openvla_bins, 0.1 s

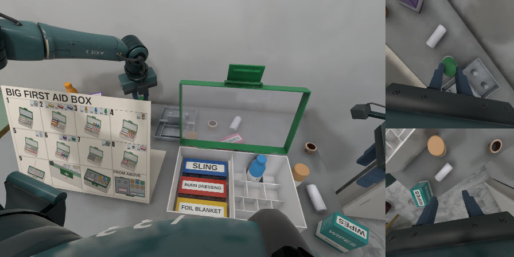R 396 98 430, 0 68 73, 51 -63 58, 53. L -189 -107 684, -14 50 85, 87 -36 35, 25. Base. Head 21 47. Camera 553, 0 -68 -73

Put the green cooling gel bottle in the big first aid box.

128 128 128 128 128 128 123 128 124 124 128 128 128 50 128 128 128 128 128
